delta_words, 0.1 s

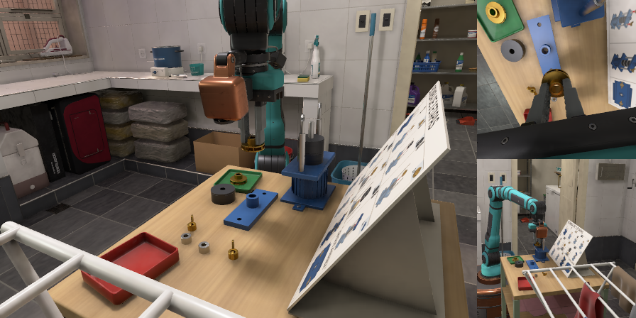R 18 185 590, 0 100 0, 88 0 -48, 20. Camera 1170, -2 36 93, 100 5 0

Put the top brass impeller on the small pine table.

R left 40 down 57 near 31 tipaway 0 close 20
